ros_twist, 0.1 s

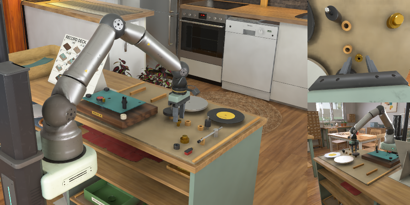R 599 -97 52, 0 -1 -100, -99 -11 0, 42. Base. Camera -681 -1052 784, 70 60 -38, 66 -75 1

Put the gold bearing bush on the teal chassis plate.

twist: {linear: {x: 0.005, y: 0.000, z: -0.028}, angular: {x: 0.00, y: 0.00, z: 0.00}}
gripper: {position: 0.042}
cmd_vel: {linear: {x: 0.000, y: 0.000}, angular: {z: 0.00}}
